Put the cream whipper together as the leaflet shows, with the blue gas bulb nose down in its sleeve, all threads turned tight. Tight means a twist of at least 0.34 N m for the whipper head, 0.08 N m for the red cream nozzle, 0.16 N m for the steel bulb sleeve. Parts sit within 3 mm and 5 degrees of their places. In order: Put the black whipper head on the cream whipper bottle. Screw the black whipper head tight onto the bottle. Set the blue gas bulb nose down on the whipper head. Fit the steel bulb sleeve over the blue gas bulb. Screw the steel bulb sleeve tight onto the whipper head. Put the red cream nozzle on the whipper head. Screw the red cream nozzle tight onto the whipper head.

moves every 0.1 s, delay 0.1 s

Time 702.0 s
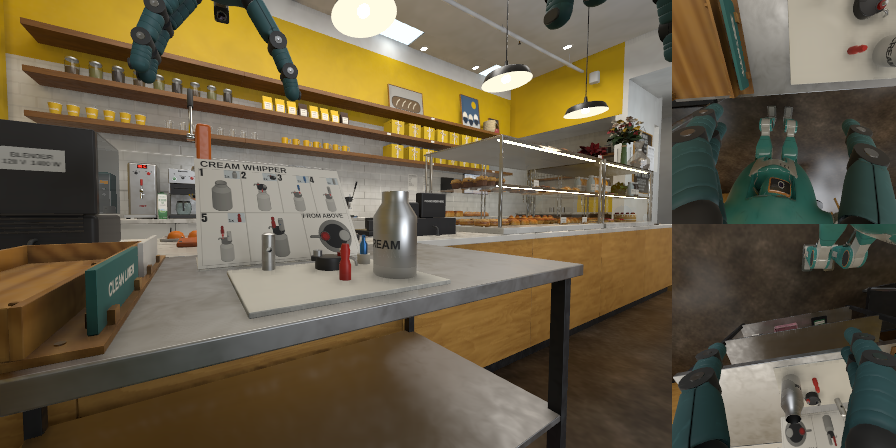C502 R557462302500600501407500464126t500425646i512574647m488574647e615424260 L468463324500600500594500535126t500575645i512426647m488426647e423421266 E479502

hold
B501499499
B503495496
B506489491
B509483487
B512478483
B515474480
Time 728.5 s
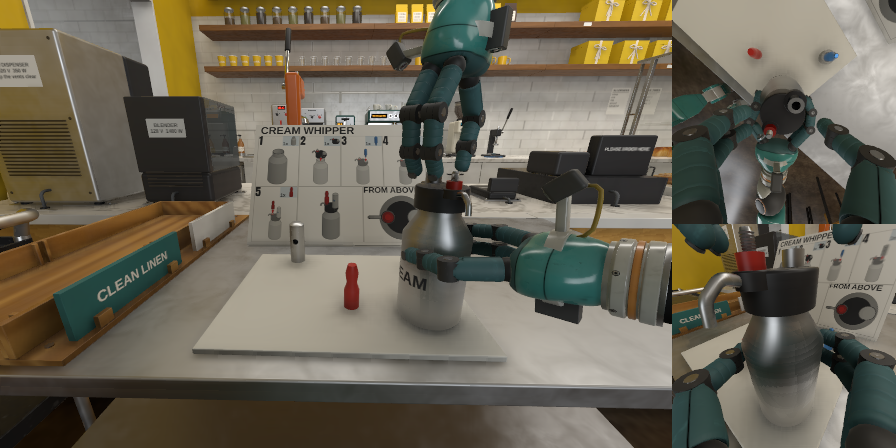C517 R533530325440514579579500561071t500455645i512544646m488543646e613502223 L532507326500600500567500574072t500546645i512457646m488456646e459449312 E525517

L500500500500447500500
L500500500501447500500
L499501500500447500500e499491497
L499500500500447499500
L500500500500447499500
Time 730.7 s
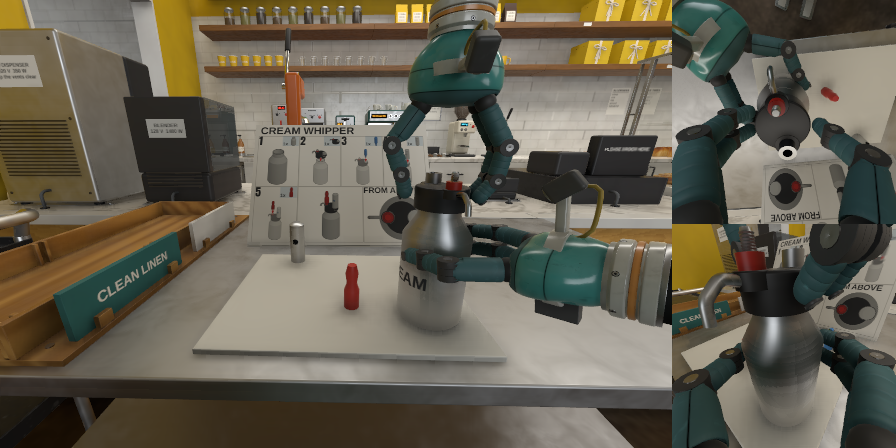C517 R533530325440514579579500561071t500455645i512544646m488543646e613502223 L531514325500600500402500518061t500540645i512462646m488461646e459444311 E525517

Lt500495500i500505500m500505500
L499500500500502500500t500499500i500501500m500501500
L499500501500511500500t500486497i500511498m500510498
L500500501500521500500t500472492i500522495m500521495
L500500500500535500500t500463486i500531492m500530492
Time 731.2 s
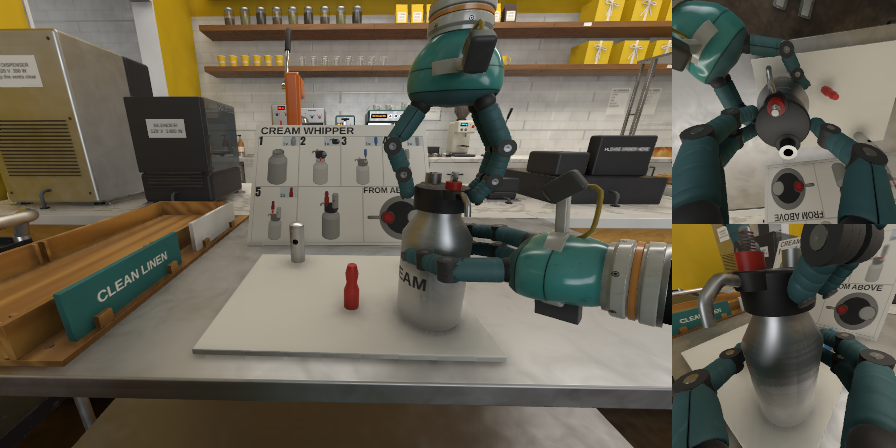C517 R533530325440514579580500561071t500455645i512543646m488543646e613502223 L531514325500600500403500525054t500536645i512464647m488464646e459444311 E525517

L500500500500547500500i500530492
L500500500500552500500t500463485i500531490m500531491
L500500500500552501500
L500500500500553501500i500531491e501504501
L500500500500553500500
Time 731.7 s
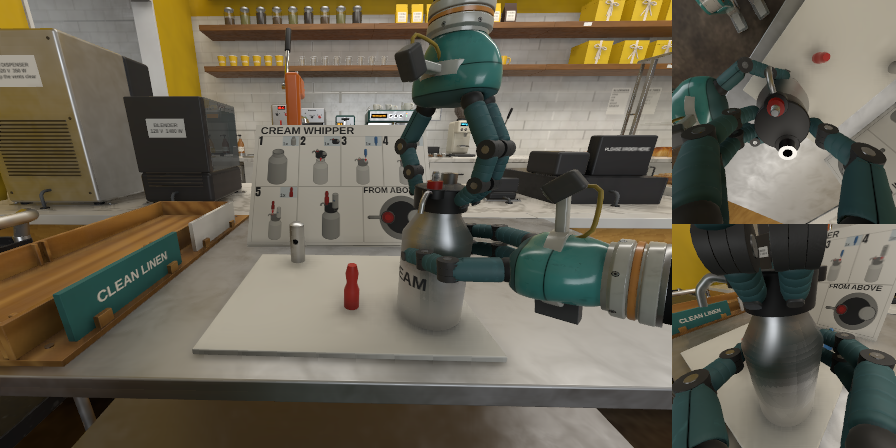C517 R533530325440514579580499561071t500455645i512543646m488543646e613502223 L531514325500600500451500587051t500534645i512466646m488466646e458448312 E525517

L500500499500553500500
L500500499500553501500
L500500499500554501500
L500500499500554500500
L499500499500553500500
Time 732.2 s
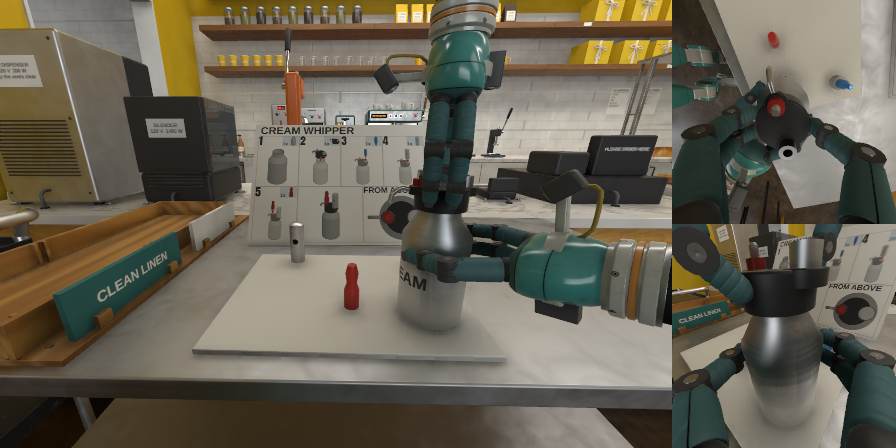C517 R533530326440514579580499561071t500455645i512543646m488543646e613502223 L532514325500600500545500589051t500534645i512466646m488466646e458451313 E525517

L499500499500553500500
L499500499500553501500
L500500499500553501500
L500500500500553500500e500501500
L499500500500553500500
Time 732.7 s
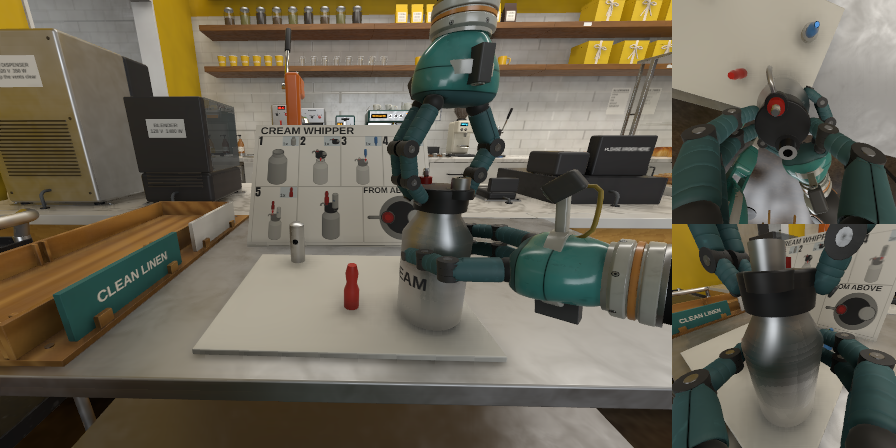C517 R533530325440514579580499561071t500455645i512543646m488543646e613502223 L532514325500600500599500512051t500534645i512466646m488466646e458455314 E525517

L498500500500553500500
L499500499500553501500
L499500500501553501500
L499500500500553500500
L499500500500553500500
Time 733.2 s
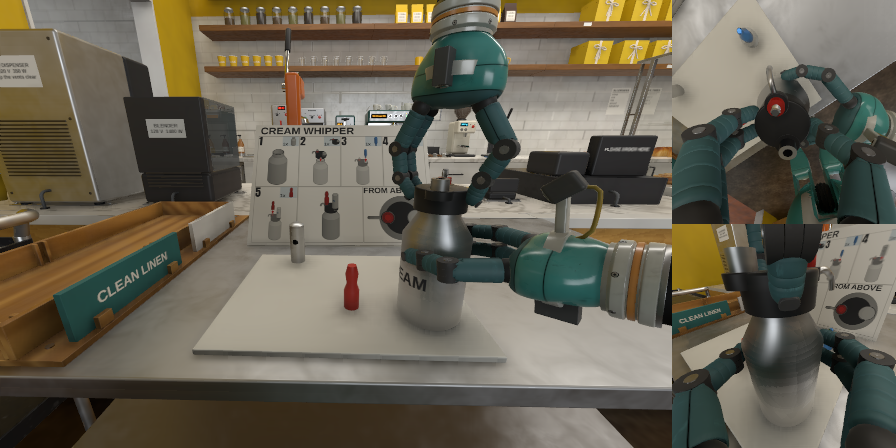C517 R533530326440514579580499561071t500455645i512543646m488543646e613502223 L532514325500600500566500425051t500534645i512466646m488466646e458456314 E525517

L499500500500553500500
L499500500500553500500
L499500500500553500500
L499500501500553501500
L499500501500553501500
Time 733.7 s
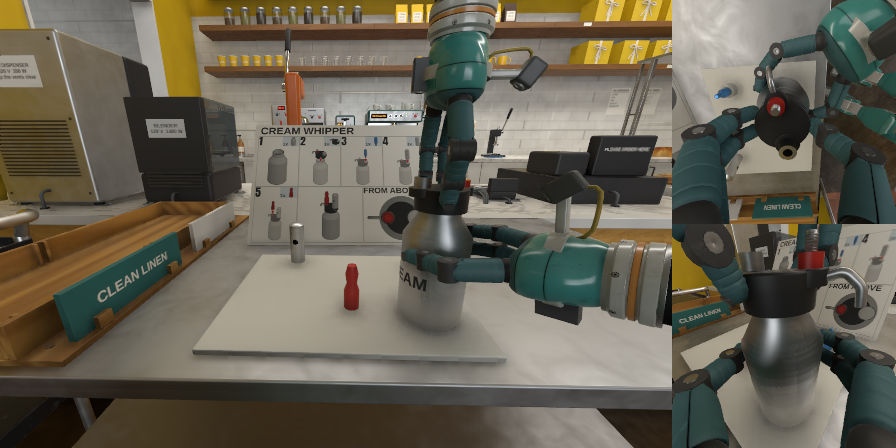C517 R533530326440514579580499560071t500455645i512543646m488543646e613502223 L531514325500600500475500403051t500534645i512466646m488466646e457459315 E525517

L500500500500553500500e499500500
L499500500500550500500
L499500501500540500500
L500500501500529500500
L500500500500516500500
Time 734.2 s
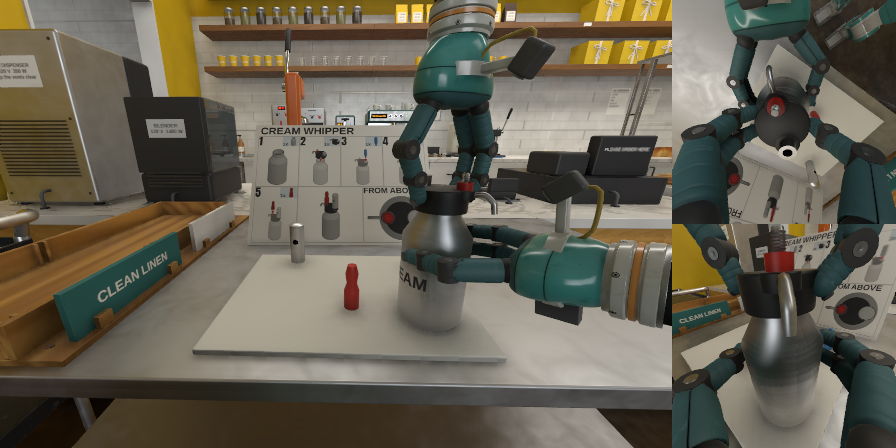C517 R533530325440514579580499561071t500455645i512543646m488543646e613502223 L531515325500600500409500459051t500534645i512466646m488466646e457460315 E525517

hold
hold
Lt500472491i500524494m500523494
L500500500500499500500t500490498i500508499m500508499
Lt500501500i500499500m500499500
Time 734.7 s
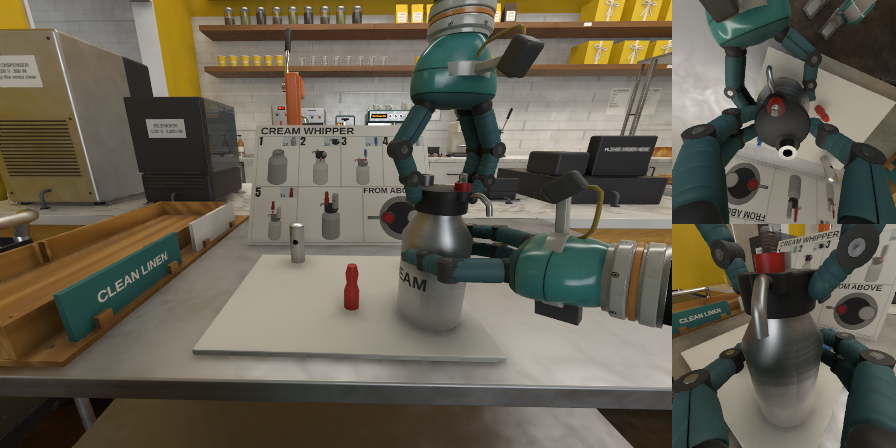C517 R533530325440514579580499561071t500455645i512543646m488543646e613502223 L531515325500600500404500472051t500534645i512466646m488466646e457460315 E525517

Lt500502500i500498500m500498500
Lt500503500i500497500m500497500
L500499500500498500500t500504500i500496500m500496500
L500495500500491500500t500509500i500491500m500492500
L500490500500481500500i500494500
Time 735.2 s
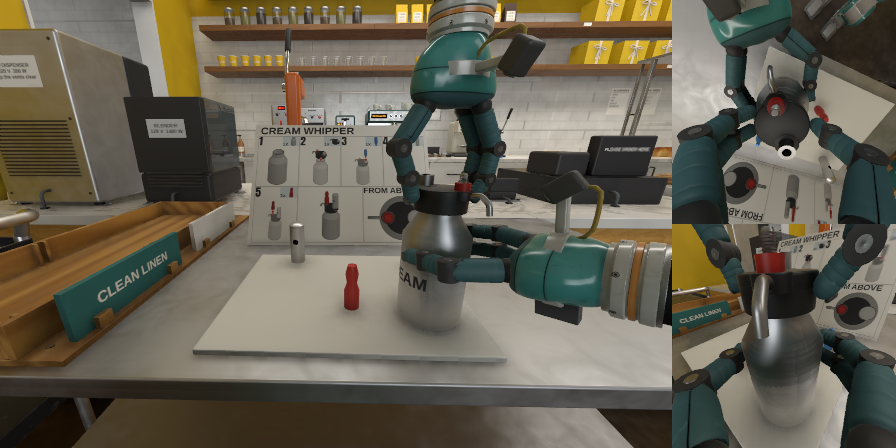C517 R533530325440514579579500561071t500455645i512543646m488543646e613502223 L531514325500600500405500469060t500538645i512461646m488462646e457460315 E525517

L501485500500467500500m500495500
L501484500500455500500t500502501
L501489500500449500500
L500495500500447500500
L500500500500448500500
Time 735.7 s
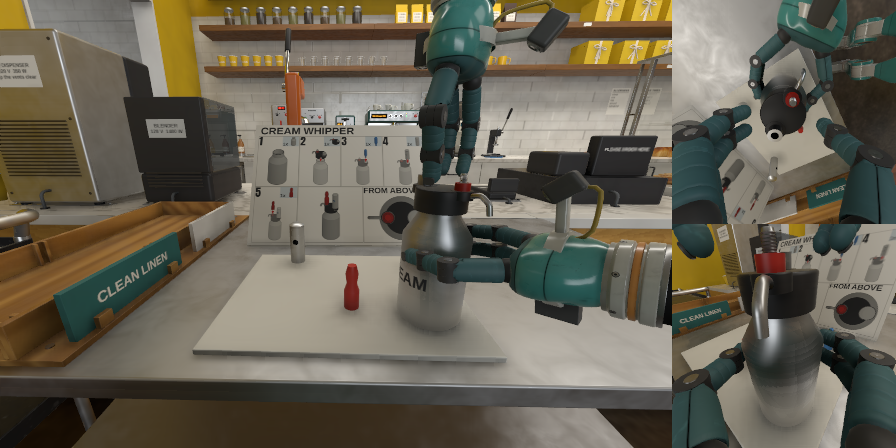C517 R533530325440514579579500561071t500455645i512543646m488543646e613502223 L531508325500600500450500414072t500545646i512456647m488456646e458456314 E525517

L500500500500448500500e499493499
L501500500500448500500
L501500500500447500500
L501500500501447499500
L501500500501448499500
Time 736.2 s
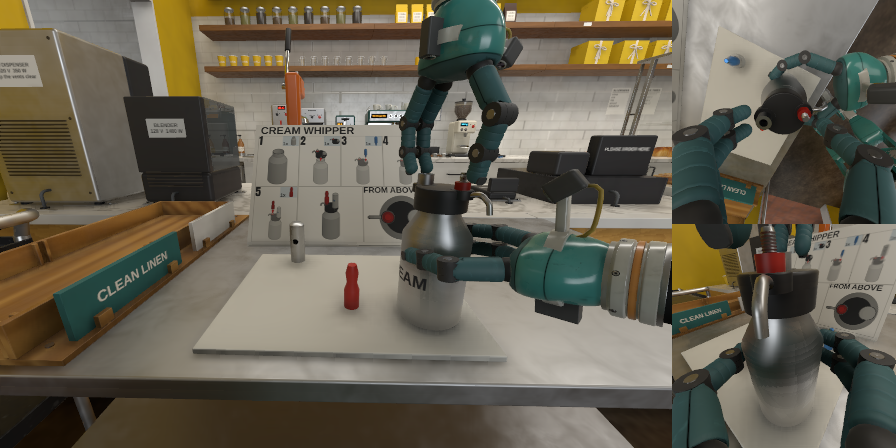C517 R533530325440514579579500561071t500455645i512543646m488543646e613502223 L532508325500600500543500410072t500545646i512456647m488456646e458453314 E525517

L500500500500448500500
L500500500499448500500
L501500501500448500500
L500500501500447500500e500492498
L500501500500448500500
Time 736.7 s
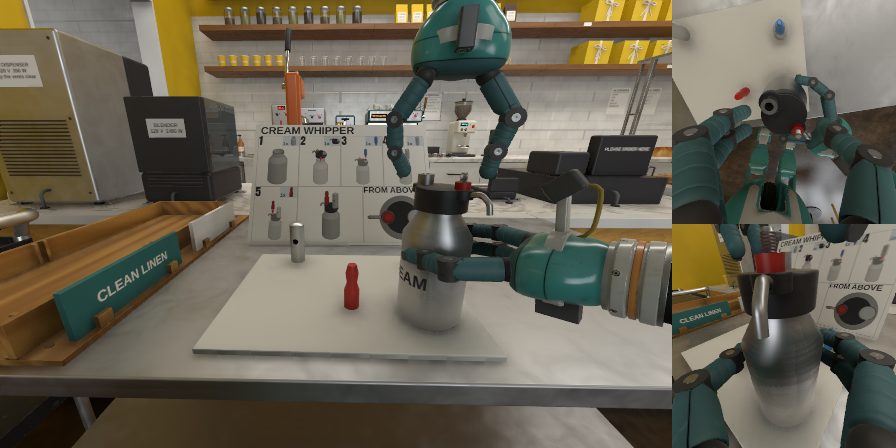C517 R533530325440514579579500561071t500455645i512543646m488543646e613502223 L532508325500600500599500484072t500545646i512456647m488456646e458451313 E525517

L500502501500448500500
L500509501500448500500
L500514500500450500500
L500516500500460500500
L500513500500472500500
